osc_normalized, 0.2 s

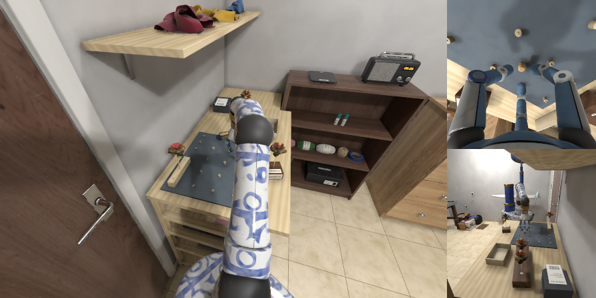R 497 -375 911, 0 -1 -100, 71 -71 0, 34, tips 0 -25 147, 22 12 147, -21 12 147. Base. Camera 6 98 1503, 60 -48 -65, -62 -78 0

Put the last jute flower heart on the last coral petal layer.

[0.009, 0.001, -0.059, 0.000, 0.000, 0.000, 0.53, 0.000, 0.000, 0.000, 0.000, 0.000, 0.000, 0.000, 0.000, 0.000, 0.000, 0.000, 0.000]
